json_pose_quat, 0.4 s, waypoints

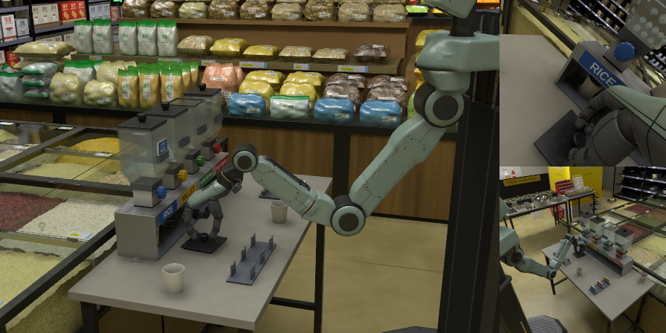R 712 -177 760, 0 0 -100, 92 -40 0, 34, tips 20 30 148, 31 83 150, 8 83 150, -13 48 80. Base. Camera 1031 1436 1512, -26 -91 -32, -96 28 -1
{"arm": {"position": [0.712, -0.177, 0.760], "rotation": [0.001, -0.835, -0.550, -0.001], "gripper": 0.034, "thumb": [0.020, 0.030, 0.148], "index": [0.031, 0.083, 0.150], "middle": [0.008, 0.083, 0.150], "ring": [-0.013, 0.048, 0.080]}, "base": [0.000, 0.000, 0.000]}

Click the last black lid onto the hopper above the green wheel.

{"arm": {"position": [0.712, -0.177, 0.756], "rotation": [0.000, -0.835, -0.550, -0.002], "gripper": 0.022, "thumb": [0.020, 0.035, 0.149], "index": [0.031, 0.076, 0.150], "middle": [0.008, 0.076, 0.150], "ring": [-0.013, 0.049, 0.079]}}
